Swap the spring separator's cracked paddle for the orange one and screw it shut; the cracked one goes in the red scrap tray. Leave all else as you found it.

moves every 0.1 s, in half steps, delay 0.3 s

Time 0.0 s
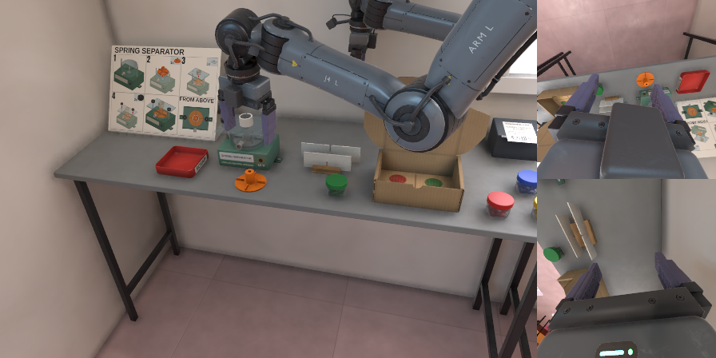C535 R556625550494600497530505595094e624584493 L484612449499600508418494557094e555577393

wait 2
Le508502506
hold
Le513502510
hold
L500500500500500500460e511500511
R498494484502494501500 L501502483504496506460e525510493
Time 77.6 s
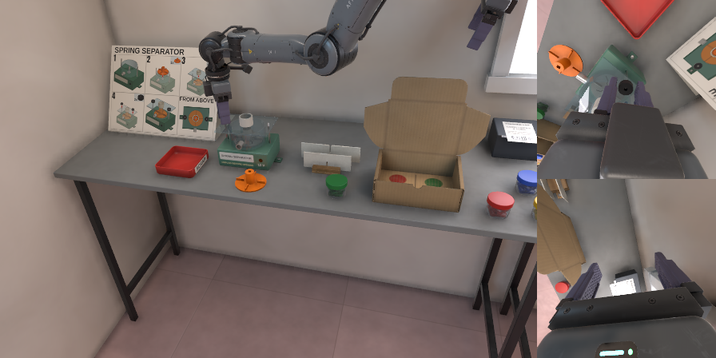C535 R628596532478594526534483593094e696591463 L458647535499600500483500599034e530582485

L500500500501604498500
L500500500500604500500
L500500500500604500500
L500500500500604500500
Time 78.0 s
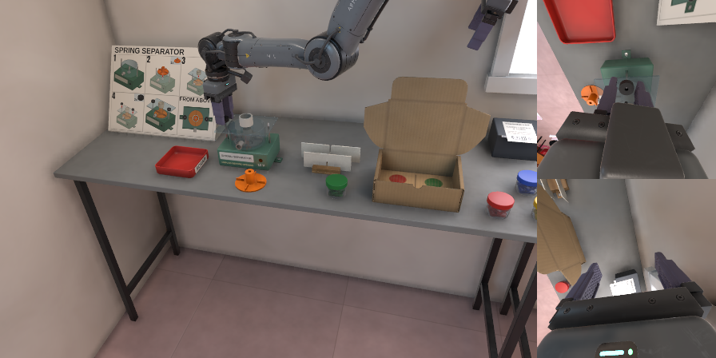C535 R628596532478594526534483593094e696591463 L458647535500600500560500580034e530583482

L500500500500604500500
L500500500500604500500
L500500500500602500500
L499500502501602498500
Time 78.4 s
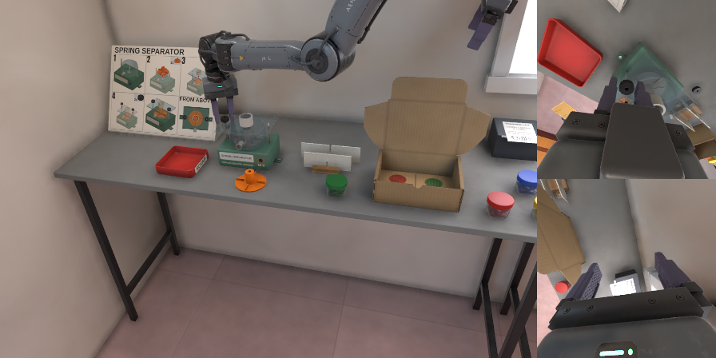C535 R628596532478594526534483593094e696591463 L458647535500600500599500512034e528582480

L499500502501604498500
L500498500500604500500
L500500500500604500500
L501502498500604500500
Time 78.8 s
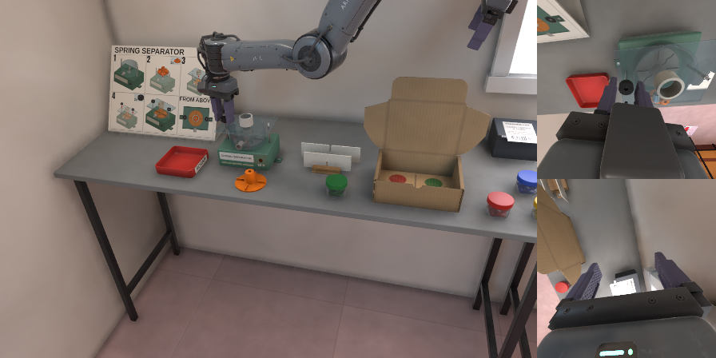C535 R628596532478594526534483593094e696591463 L458647535500600500578500437034e524581479

L500500500500600500500
L500500500501568498500
L500500500501526498500
hold
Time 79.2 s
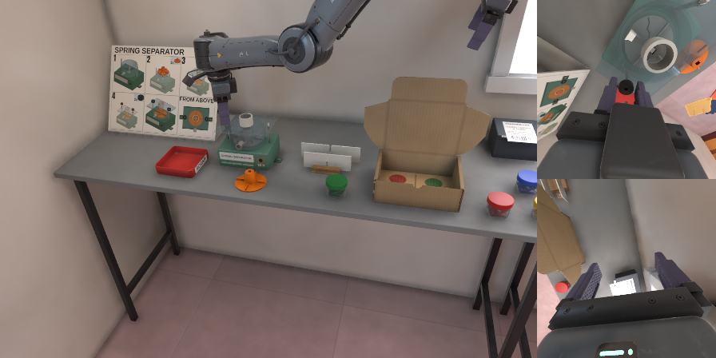C535 R628596532478594526534483593094e696591463 L458647535499600500509500400034e516577478

hold
L500500500500498500486
hold
hold
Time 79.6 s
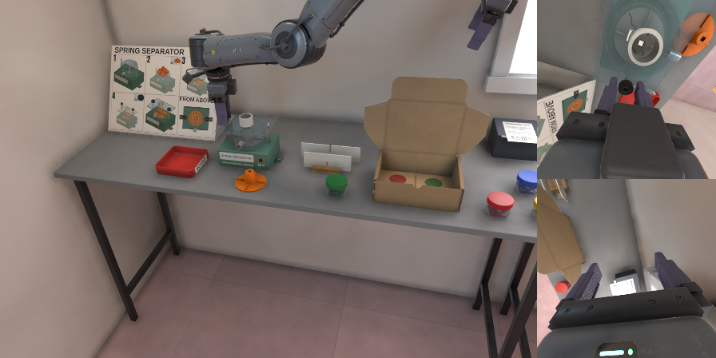C535 R628596532478594526534483593094e696591463 L458647535500600500487500401034e512574477

hold
hold
hold
L501500498500498500492
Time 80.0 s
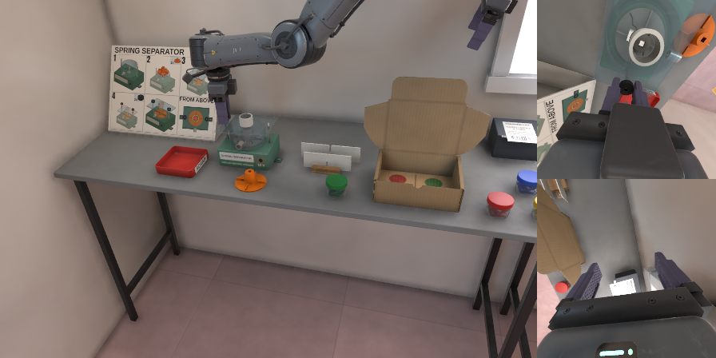C535 R628596533478594526534483592094e696591463 L458647535500600500488500401025e512574477

L500498500500464500500
L500498500500422500500
L500498500500400500500
L500498500500394500500
L500498500500394500500
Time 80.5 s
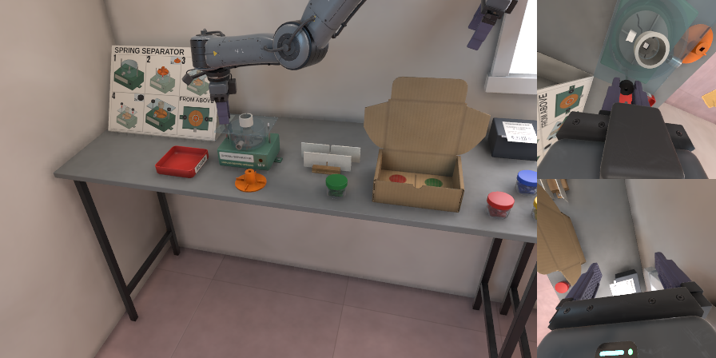C535 R628596532478594526534483592094e696591463 L458647535500600500508500400025e513575477

L500498500501394498500
L500498500501394498500
L500498500500394500500
L500498500500394500500
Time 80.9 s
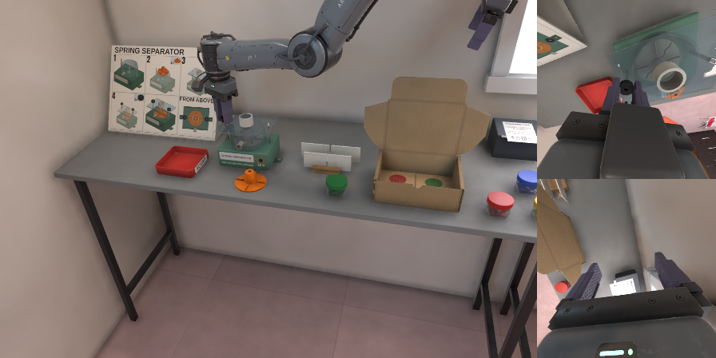C535 R628596532478594526534483592094e696591464 L458647535499600500577501436025e521579478

L500498500501394498500
L500498500501394498500
L500498500500394500500
L500498500500394500500
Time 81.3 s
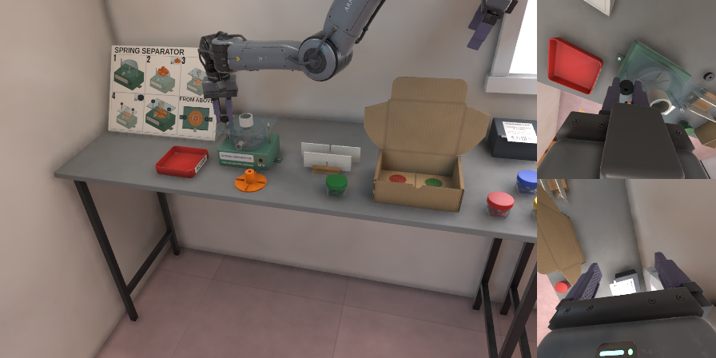C535 R628596533478594526534483592094e696591464 L458647535499600500600501501025e527582479

L500500500501396498500
L498500499500396500500
L498498499502396501500
L498498499502396501500
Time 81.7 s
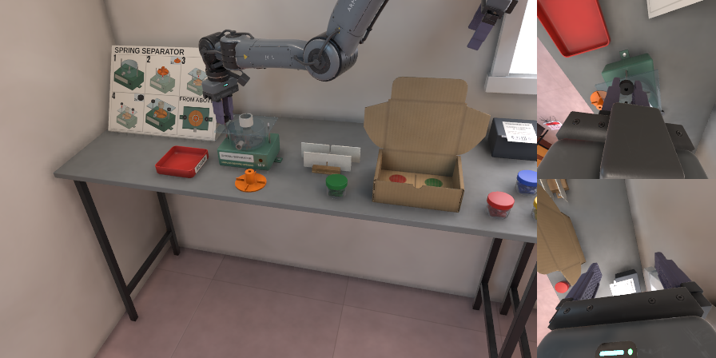C535 R628596533478594526534483592094e696591463 L458647535500600500568501573025e530583481

L498498499500396500500
L498498499500396500500
L498500499502396501500
L498500499502396501500
